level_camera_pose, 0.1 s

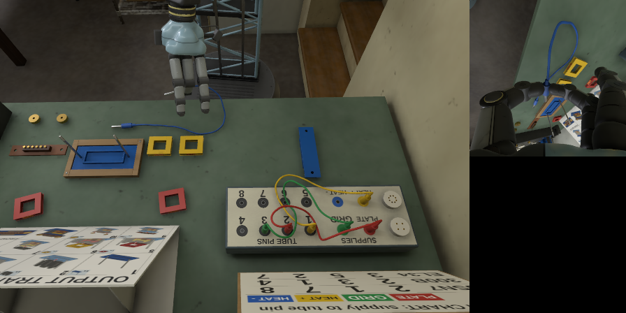R -147 590 529, -12 92 -38, 40 -31 -86, 6, tips 0 -18 158, 30 96 176, 0 12 160, -30 93 177. Camera 678, -1 88 48, 100 2 0
R463648382488592462540469414006t500500500i500500500m500500500r500500500

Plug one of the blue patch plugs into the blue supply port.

R479645383491590458532462413000t500519487i500499501m500473482r500501500
